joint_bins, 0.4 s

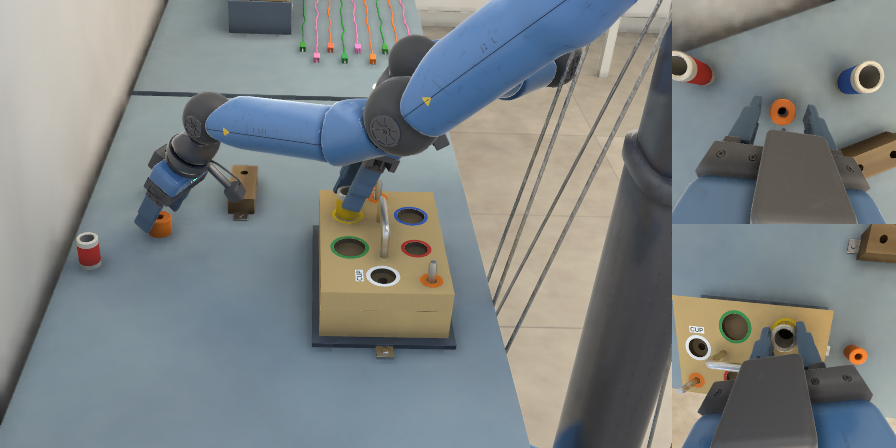R joints -38 -22 131 -9 -88 21, 331 -61 121, 38 11 -92, 27 -96 0, 35. L joints -33 34 45 -2 -51 4, 628 -128 40, 42 -24 -88, -49 -87 0, 62. Torso joints 795. Base. Camera 398 1070 827, -4 -83 -56, -100 2 4

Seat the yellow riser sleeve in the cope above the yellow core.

128 128 128 128 129 128 121 129 129 119 129 137 127 59 128 128 128 128
